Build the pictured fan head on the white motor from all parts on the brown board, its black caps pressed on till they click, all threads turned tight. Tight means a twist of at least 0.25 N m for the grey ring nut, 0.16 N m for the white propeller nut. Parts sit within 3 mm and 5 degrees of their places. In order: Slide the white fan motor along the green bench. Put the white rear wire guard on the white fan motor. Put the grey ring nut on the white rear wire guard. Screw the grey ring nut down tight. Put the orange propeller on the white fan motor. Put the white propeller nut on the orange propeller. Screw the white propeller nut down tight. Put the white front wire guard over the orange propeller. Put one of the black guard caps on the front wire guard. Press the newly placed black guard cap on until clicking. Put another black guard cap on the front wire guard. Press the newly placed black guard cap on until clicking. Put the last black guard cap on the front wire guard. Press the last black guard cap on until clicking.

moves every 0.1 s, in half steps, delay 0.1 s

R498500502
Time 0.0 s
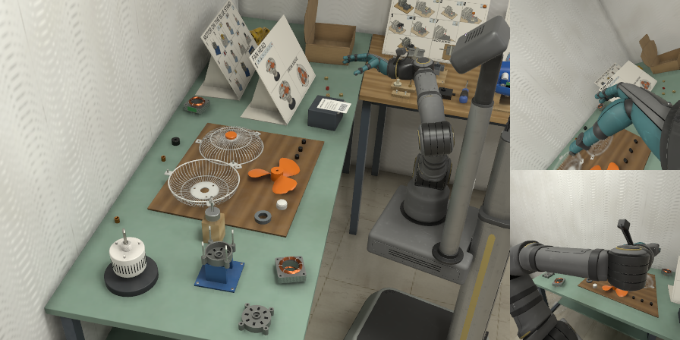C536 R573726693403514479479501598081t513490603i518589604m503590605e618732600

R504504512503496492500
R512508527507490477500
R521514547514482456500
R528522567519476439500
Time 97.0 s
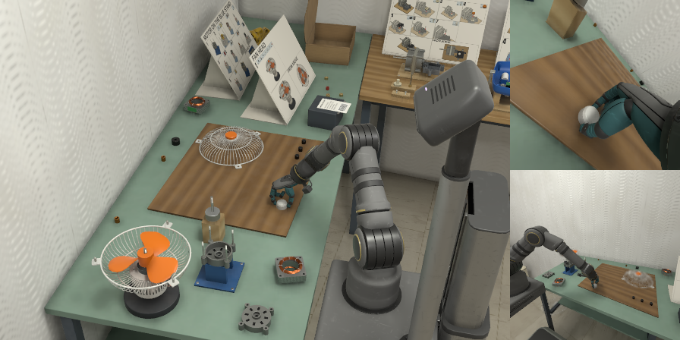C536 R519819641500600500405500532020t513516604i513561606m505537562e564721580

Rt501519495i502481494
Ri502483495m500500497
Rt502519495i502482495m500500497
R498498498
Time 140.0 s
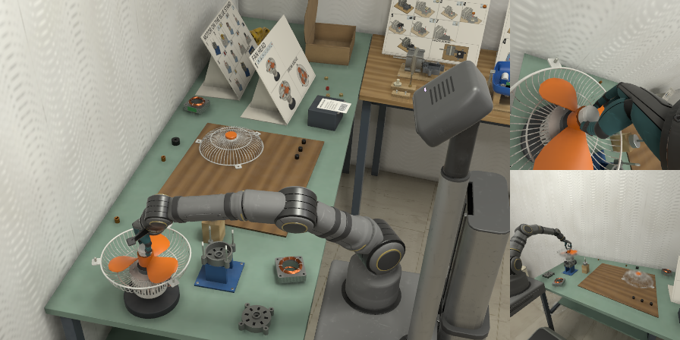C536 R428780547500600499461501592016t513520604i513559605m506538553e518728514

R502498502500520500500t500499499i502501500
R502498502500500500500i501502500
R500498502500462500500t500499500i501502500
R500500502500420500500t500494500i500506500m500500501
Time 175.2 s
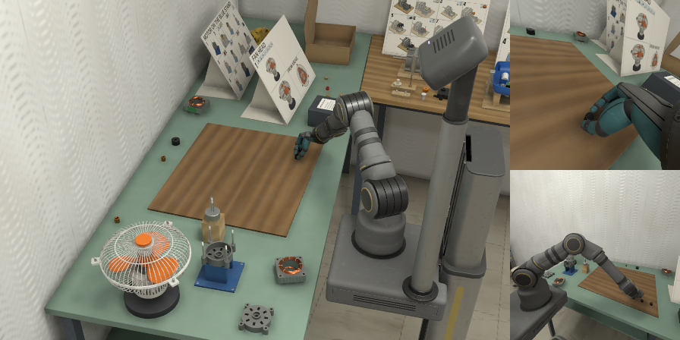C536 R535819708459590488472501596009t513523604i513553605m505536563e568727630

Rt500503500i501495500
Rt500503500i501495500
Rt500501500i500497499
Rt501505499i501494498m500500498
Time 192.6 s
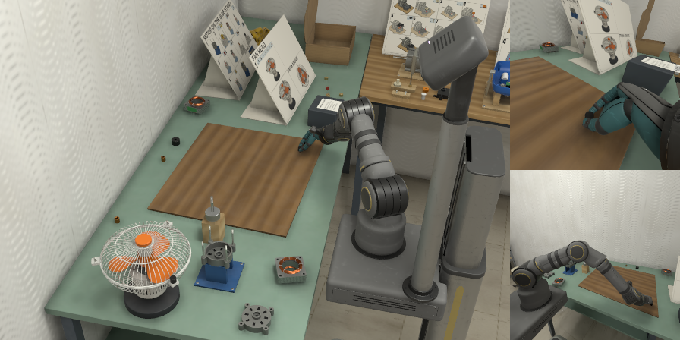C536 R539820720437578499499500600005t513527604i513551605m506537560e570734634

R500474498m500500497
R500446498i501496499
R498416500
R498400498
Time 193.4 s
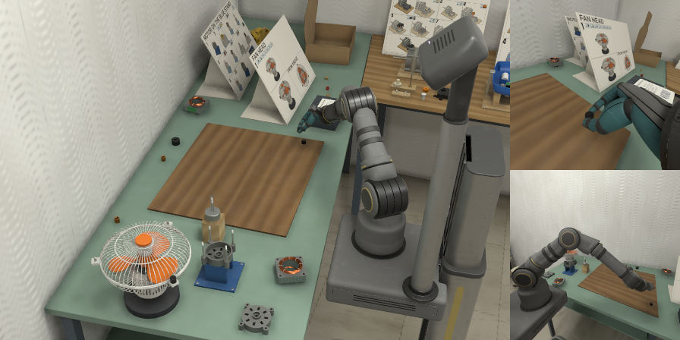C536 R536794716437578497495500600005t513527604i513551606m506537557e570719624

R414434397500472500500t501506498i501494498m500500499
R406442386500470500500t501507498i501493498m500500498
R404448383500468498500t501508498i501492498
R402450381498468498500t501509497i501491497m500500498
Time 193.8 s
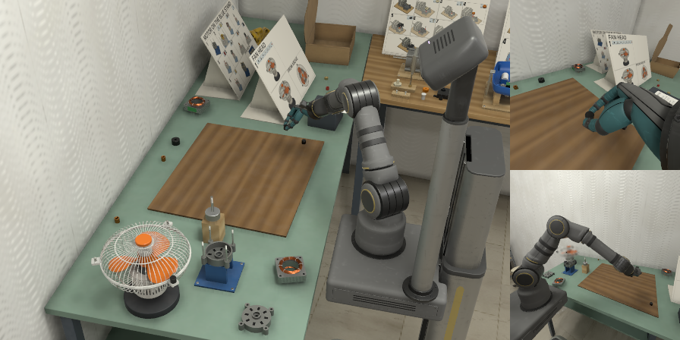C536 R521783697439578488479499598004t513527604i513551605m506537555e569708612

R402450383498468500500t501510498m500500498
R402452383498468500500
R404454381500468500500m500501499
R403456379500468500500
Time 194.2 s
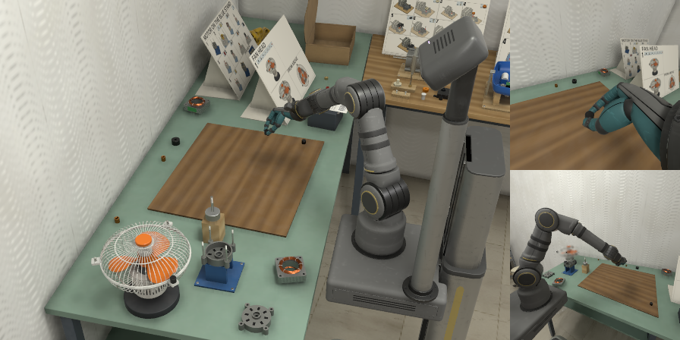C536 R504775676442578476461499592004t513528604i513550605m506537553e569702601

R403460379500468500500
R405464377498466500500
R405468377498466500500
R407472374498466500500
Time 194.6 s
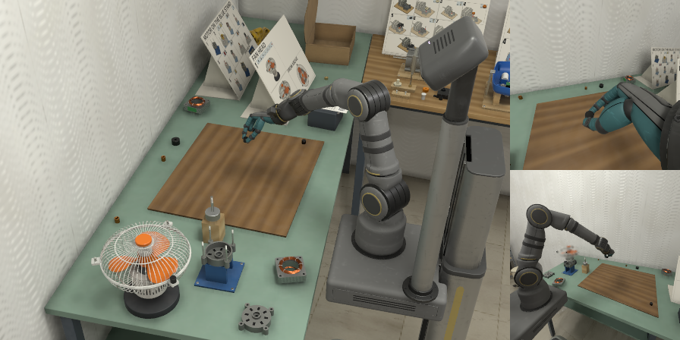C536 R488768654448578465444500583004t513528604i513551605m506538553e570699593

R407476374500466500500
R408480372500466500500
R408486370500466500500
R408490370498466500500
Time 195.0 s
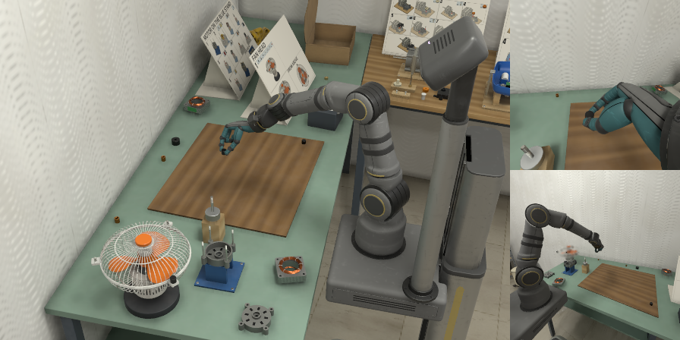C536 R472765631457578456428500570004t513528604i513551605m506538553e568699589

R410494370498466500500
R412498367498466500500
R411498365500466500500
R414500367500468500500
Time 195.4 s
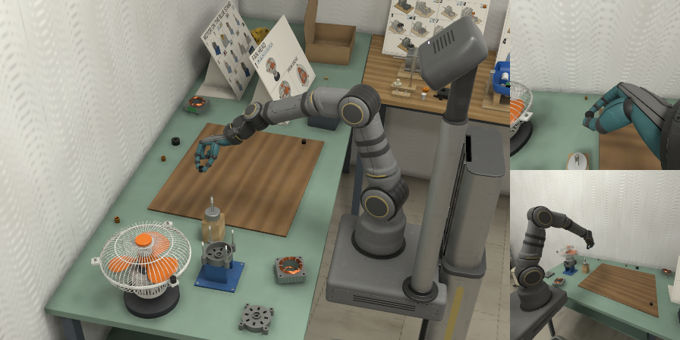C536 R457764608467578447415500553004t513528604i513551605m506538553e561701588

R417502375500468500500
R424506384500470500500
R438516408500476502500
R456526432498484502500
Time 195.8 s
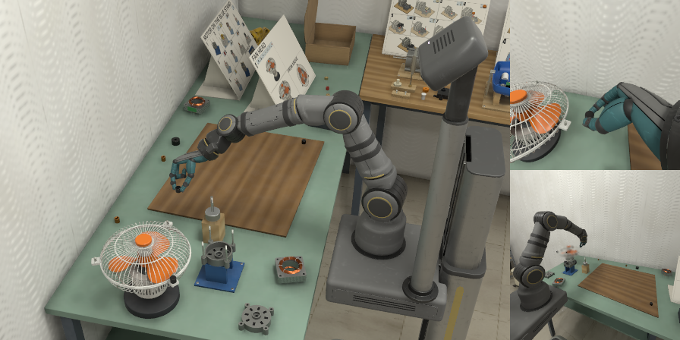C536 R444765587478579442407501537004t513528604i513551605m506538553e552705588

R474540461498492502500
R489548483t500506498i501494498
R497538496t500503499i500497499
R500520502500500500500m500499502
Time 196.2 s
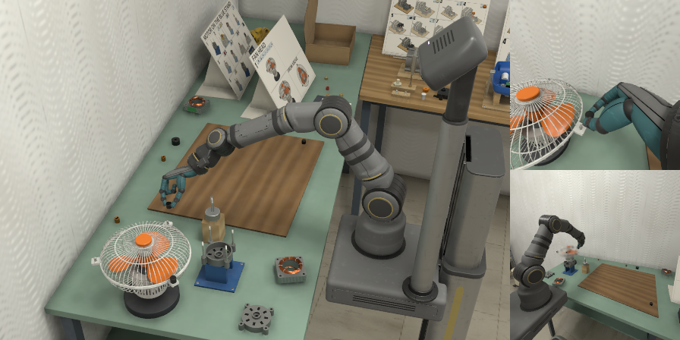C536 R441773582479578441406500534005t513527604i513551605m506538553e547708589

Rt500504499
Rm500499502
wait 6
R502500502
hold
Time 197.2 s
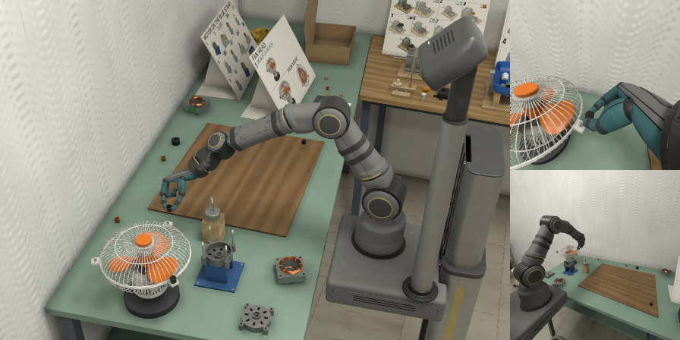C536 R441773582479578441406500534004t513527604i513551605m506537555e547708589

hold
R500498502
hold
R498500500
R495506491
R491512479
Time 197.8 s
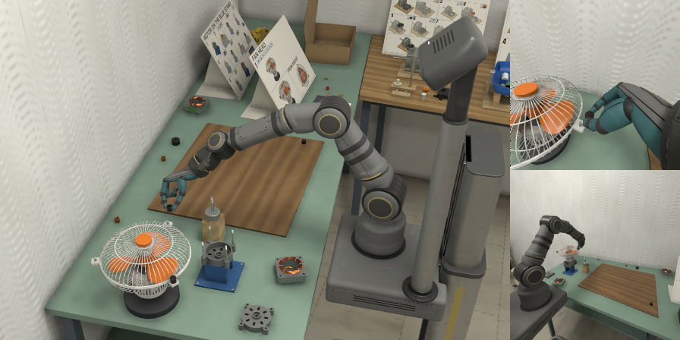C536 R441773581479578441406500534004t513527604i513551605m506537555e547709589

R490518475
R493520481
R495518491
R497516496e491504495
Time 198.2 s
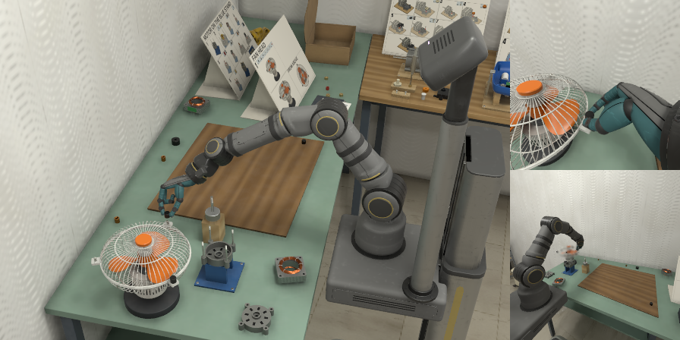C536 R439777578479578441406500533004t513527604i513551605m506537555e545710589

R500514500
R500514500
R500512502
R500512502
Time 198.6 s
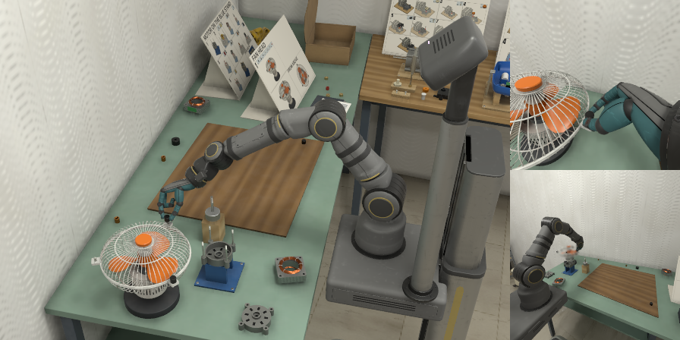C536 R439779578479578441406500534004t513527604i513551605m506537555e544710589

hold
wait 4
R500500500
R500502500t500503499i500497499m500500501
Rt500501500i500499500
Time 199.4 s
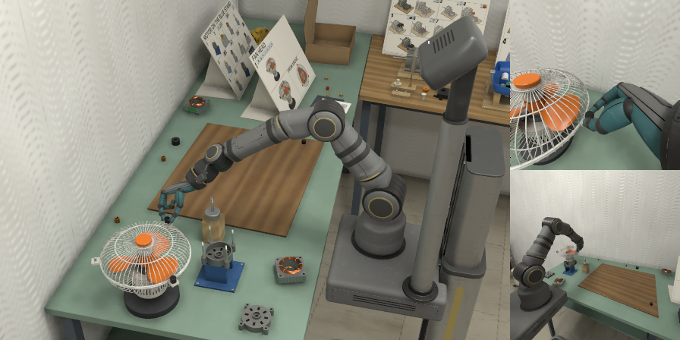C536 R439780578479578441406500534004t513527604i513551605m506537555e544711589

R500502502t500499500i500501500m500500499
Rt500499500i500501500m500500499
Rt500498500i500502500
Rt500498500i500502500
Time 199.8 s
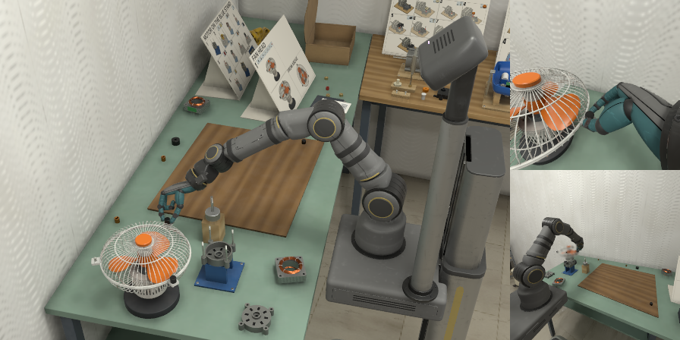C536 R439781578479578441406500533006t512526605i513553605m506537555e544711589

hold
Rm500499503
R500498502m500498503
R500494500m499500505
R500488500
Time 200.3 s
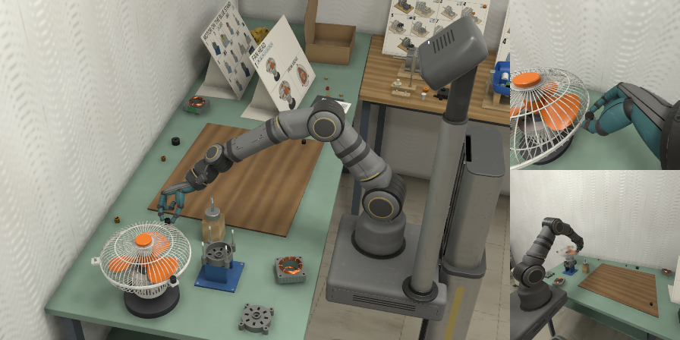C536 R439781578479578441406500534008t512524605i513555605m506535558e544711589

R500484500m500501503
R500482500t500503500i500497500m500501503
R500486500t500505500i500495500
R500488500t500505500i500495500
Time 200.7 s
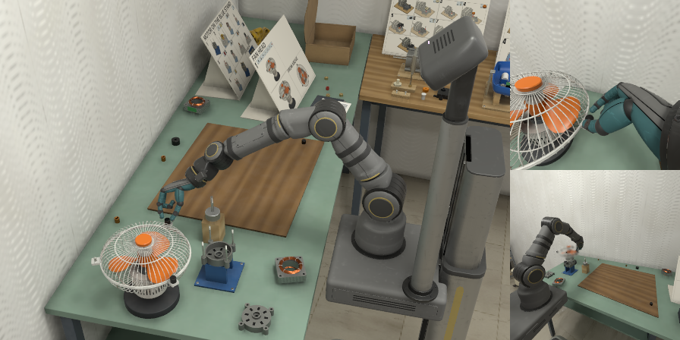C536 R439778577479578441406500533006t512526605i513553605m505537562e545710588

Rt500505500i500495500
Rt500505500i500495500
Rt500505500i501494500
R500502502t500505500i501494500
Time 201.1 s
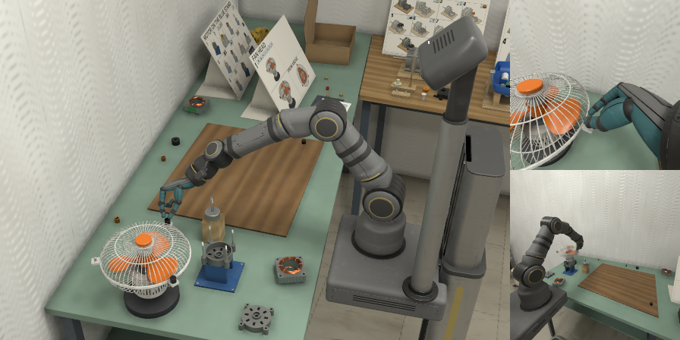C536 R439777577479578441406500534000t512532605i513547606m505537563e545710588

R500506502
R500510502t501506498i501493498m500500499
R500512502t501510496i502490496m500500497
R500512502t501506498i501495498
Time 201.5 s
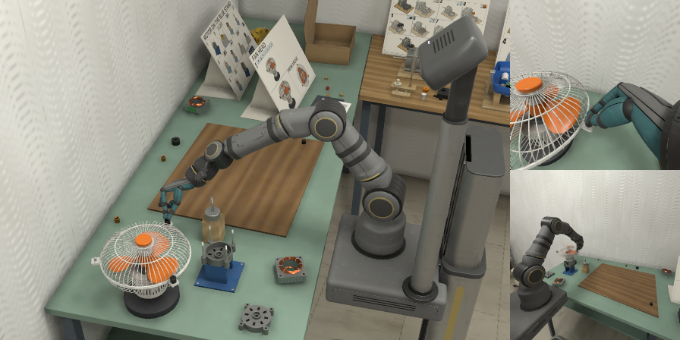C536 R439778577479578441406500534000t513534605i514542605m505537562e544710588

R500514500m500500497
R498516500m500500497
R500516500t500510497i500492497
Rt501512496i501490496m500500497
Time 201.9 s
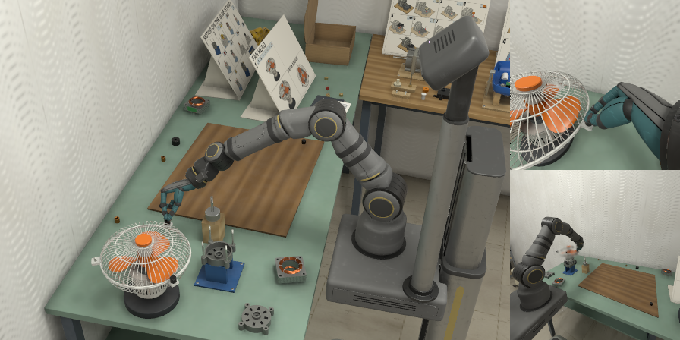C536 R439779578478578441406499534000t513534605i515542605m505537558e544710589

Rt501513496
Ri502490496m500500498
Rm500500498
R498512500m500500498
R498492500
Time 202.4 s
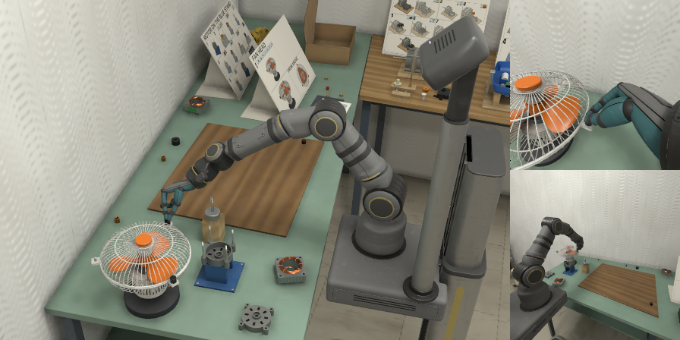C536 R439779578478578441406499534000t514534605i515542605m505537555e544710589

R501468504m500501498
R504434512
R514410524500502500500
R535424558502510500500t502505498i500496498m500500502
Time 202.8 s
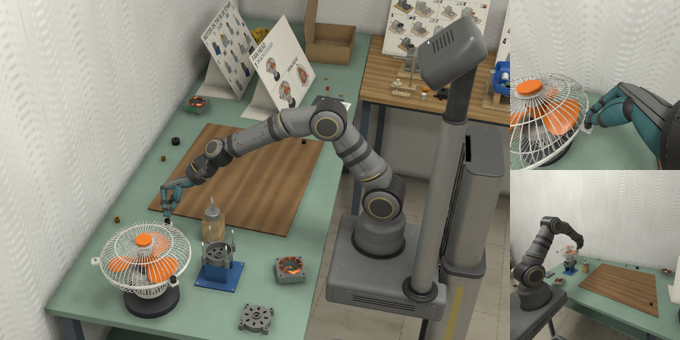C536 R439773579479578441406500534000t512535605i515542605m505538553e547708587

R558452591504518497500t501493499i498508500m500498506
R574480618506526497500t500485500i498516500m500499506
R581494628506528497500t500485500i498516500m500500505
R584498631506528497500m500500504
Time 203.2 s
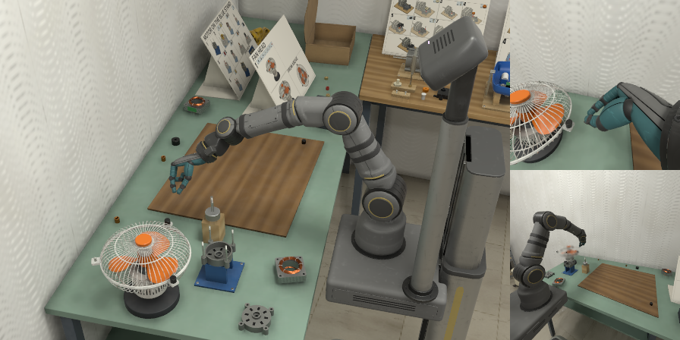C536 R449764594473579446410500544005t513526605i514552605m505536558e557702587

R586500631503528495500
R584500629503528495500m500500502
R584502629503528495500
R583504627505528495500m500500501
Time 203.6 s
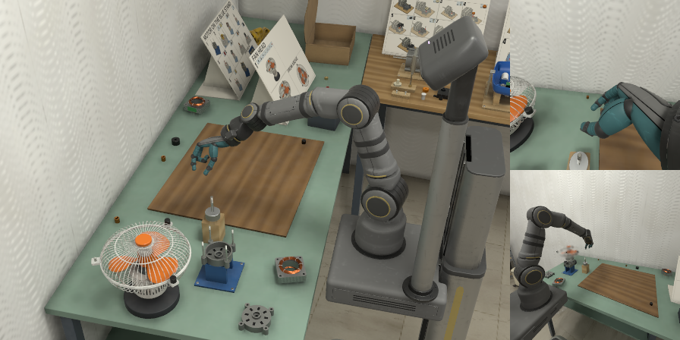C536 R463764617466581453419500559016t513519604i513560605m505536562e565699588

R585506627505528495500
R587510625505528495500
R589512624503528495500
R589516624503528495500
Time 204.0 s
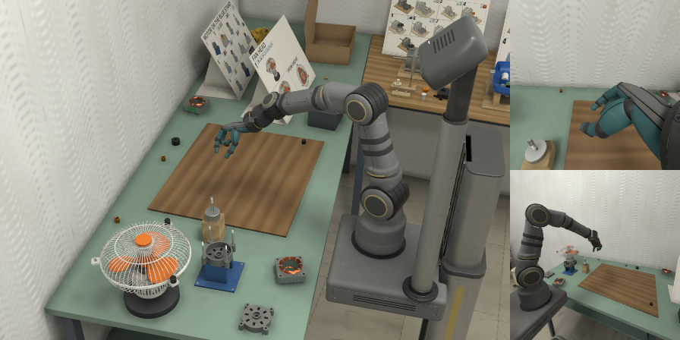C536 R478766639460583461430500572016t513519604i513560605m505536562e569699590

R591518622503528495500
R590522620505528495500
R592526618505528495500
R594530618503530493500
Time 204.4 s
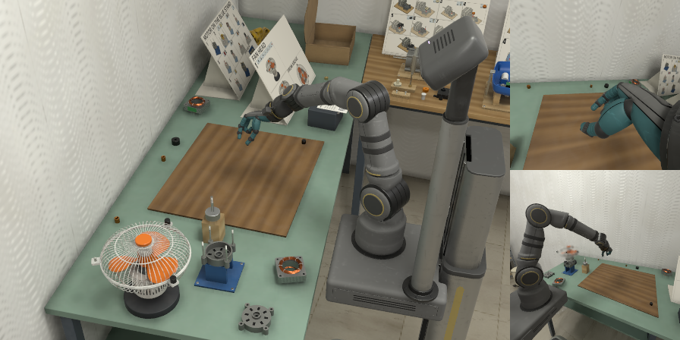C536 R494769661457585470443500582016t513519604i513560605m505536562e569700594

R596534615503530493500
R595536613503528493500
R597538611503528495500
R597542609503528495500
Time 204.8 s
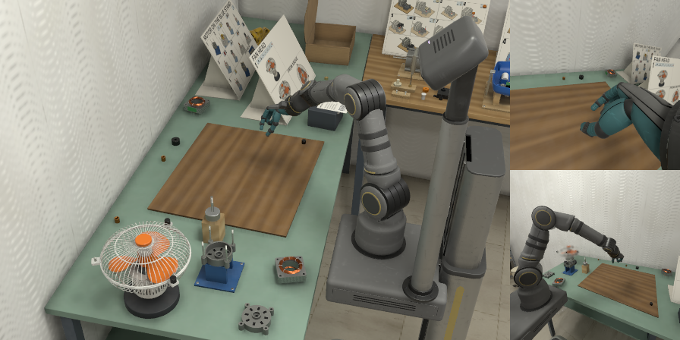C536 R510775681455587479458500591016t513519604i513560605m505536562e568703603

R597544609503528495500
R597546607501528494500
R597546607501528494500
R598548605501528494500
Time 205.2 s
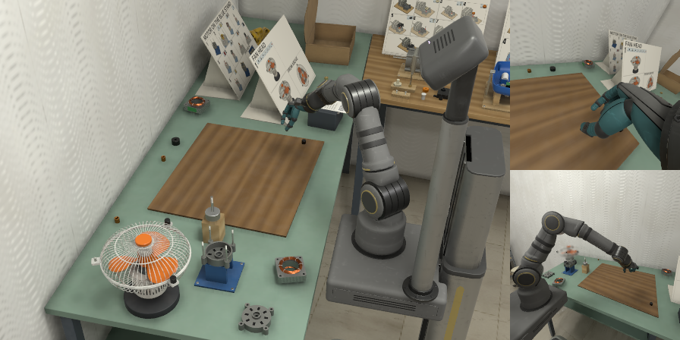C536 R527783701455588487474501596016t513519604i513560605m505536562e567710613

R596548605503528495500
R594552601503528495500
R587558596503526495500
R570568577501520496500
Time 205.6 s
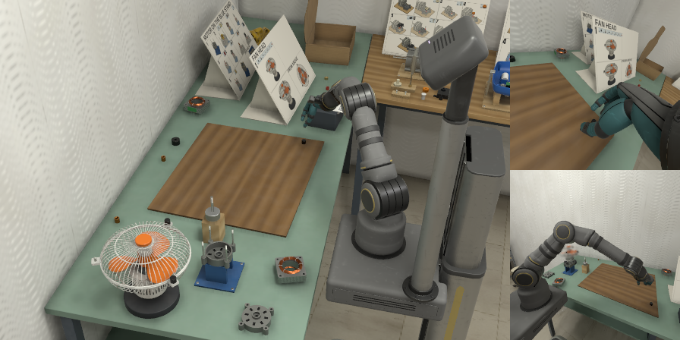C536 R544791719456590495490501599016t513519604i513560605m505536562e569720625

R551578555501516496500
R527578530e505554536
R510570513e502542524
R503546504
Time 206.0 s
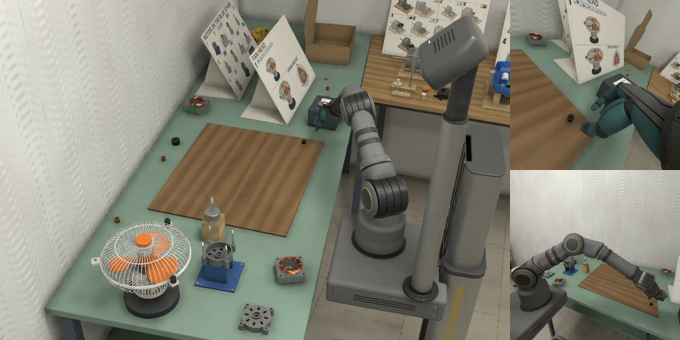C536 R553805728458591499498501600017t513519604i513560605m505536562e570731633

hold
R498504498
hold
hold
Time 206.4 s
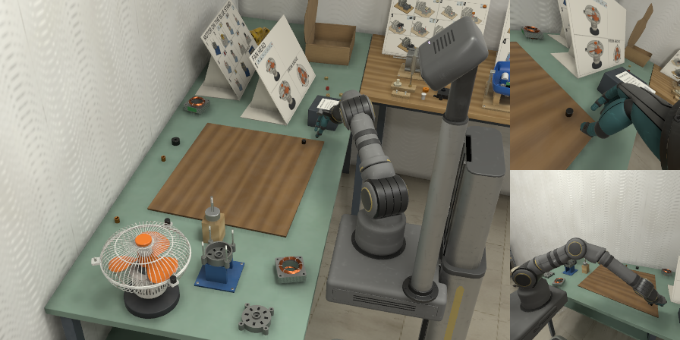C536 R553809729458591499498500600017t513519604i513560605m505536562e571732633

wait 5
R498500498
hold
hold
R498498500
hold
R496500501
R481512507
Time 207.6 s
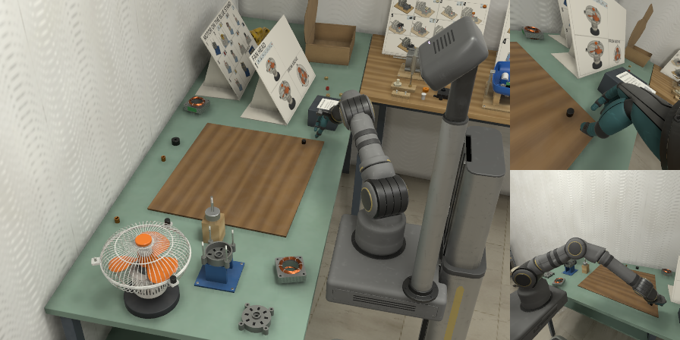C536 R553809729458591499498500600017t513519604i513560605m505536562e570732633

R464524513
R452534517
R452538517t500503500i500498500
R461540512t500505500i500495500
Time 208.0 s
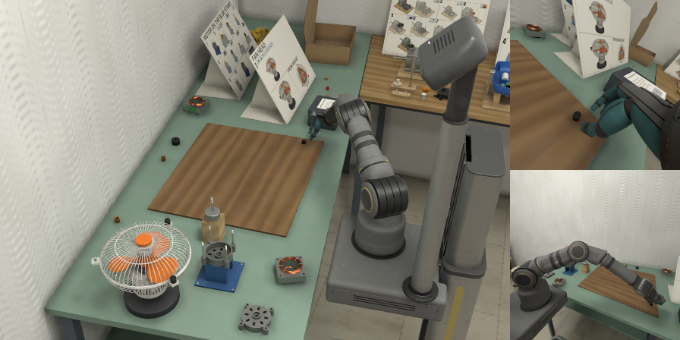C536 R546814731458591499498500600016t513520604i513560605m505536562e568738635

R471540506t500505500
R482528503t500505500i500495500
Rt500504500i500495500
Rt500504500i500495500
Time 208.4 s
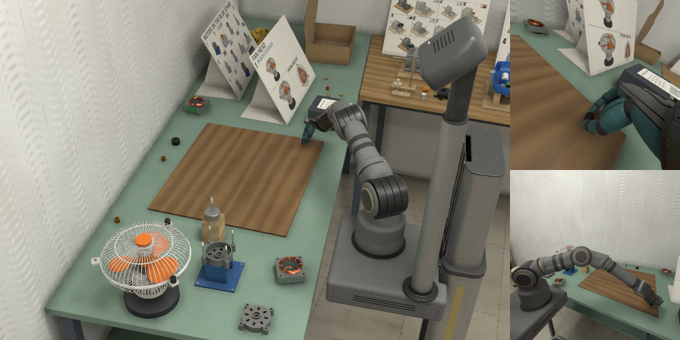C536 R542819732458591499498500600007t513526604i513554605m505536562e566742636

Rt500504500i500495500
Rt500501500i500498500
Rt500505498i501495498m500500499
Rt501509497i502491497m500500497
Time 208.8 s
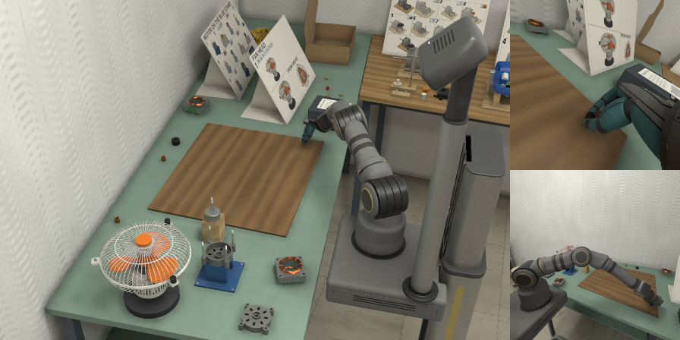C536 R542819732458591499498500600005t513527605i513551606m505536562e566742636

R500494498t501510497i502490497
R500474498t501510497m500500497
R500448500m500500497
R500420500i501491497
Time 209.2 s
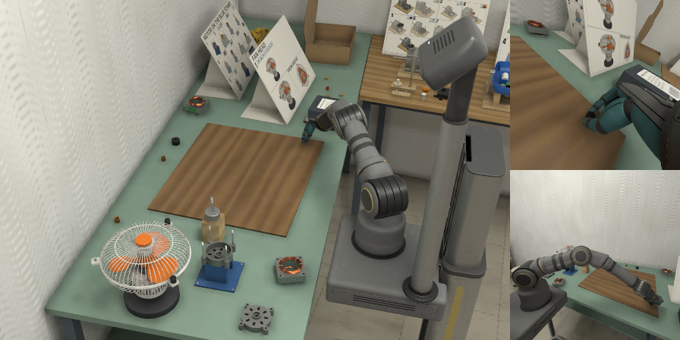C536 R542816732458591499498500600003t513528604i514550605m505537558e566740636

R498402498m500500497
R489394492
R477394481500498500500
R451406459500494500500m500500498
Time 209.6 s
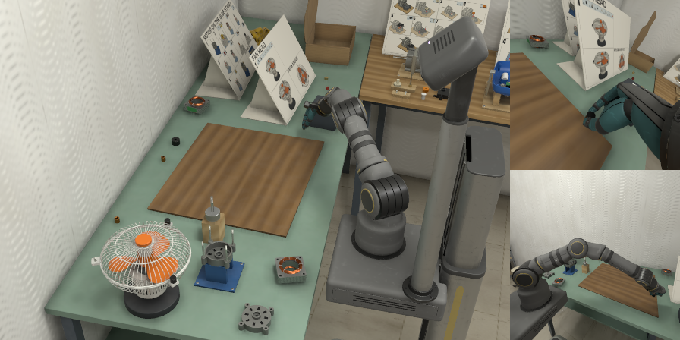C536 R541799731458591499498500600003t513528604i514550605m505537556e564731631

R428418436500490500500
R407432417500488500500
R395440406498488500500m500501498
R391446403498488500500
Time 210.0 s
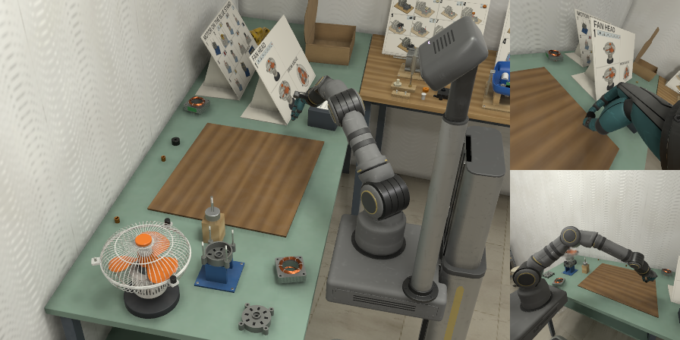C536 R527786718458591497492499600003t513528604i514550605m506537554e560719620

R389448403498486500500e467452424
R389448403500486500500
R391448403500486500500
R391448403500488500500
